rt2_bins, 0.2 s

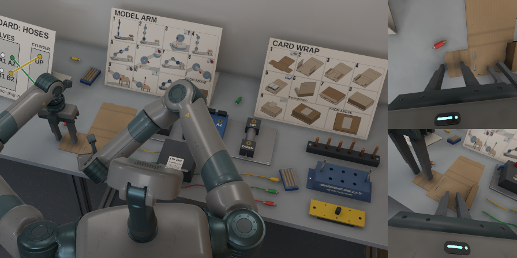R 590 141 19, 75 4 -66, 5 -100 0, 22. L 661 260 16, -2 -6 -100, -34 -94 7, 50. Base. Camera -540 -14 1488, 63 -9 -77, -10 -99 4

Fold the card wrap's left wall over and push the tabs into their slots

0 128 128 128 128 128 128 211 126 122 128 128 128 128 156 128 128 128
